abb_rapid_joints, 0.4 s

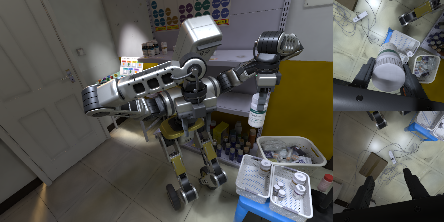R joints 139 37 -100 104 132 -101 -99, 341 -136 1112, 0 0 -100, 24 97 0, 57. L joints 133 38 -92 104 -51 105 -63, 338 136 1113, 0 0 -100, -72 69 0, 51. Torso joints 316. Base. Camera 684 -334 1448, -81 26 -53, 39 91 -15
T_ROB_R: MoveAbsJ [138.8,37.4,-100.3,103.6,132.3,-100.6,-99.2], vmax, fine, tool0;
T_ROB_R: g_MoveTo 57.2;
T_ROB_L: MoveAbsJ [132.7,38.2,-92.0,104.1,-50.8,104.5,-63.3], vmax, fine, tool0;
T_ROB_L: g_MoveTo 51.2;
Set_torso [316.4];
Set_base [0.0,0.0,0.0];

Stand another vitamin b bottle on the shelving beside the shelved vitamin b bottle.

T_ROB_L: MoveAbsJ [132.7,38.4,-92.0,104.2,-50.8,104.6,-63.4], vmax, fine, tool0;
T_ROB_L: g_MoveTo 41.5;
Set_base [0.0,0.0,4.8];
